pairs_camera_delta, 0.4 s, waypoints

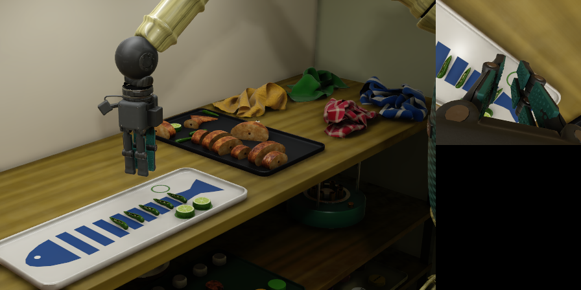R -165 41 1518, -1 94 35, 37 -32 87, 21. Base. Camera 656, 0 -93 -36

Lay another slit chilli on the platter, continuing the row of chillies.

position x=+41 y=-53 z=+128 rotation rx=+0.4 ry=-21.7 rz=-8.2 | base forward=+0 left=+0 turn_left=+0.0
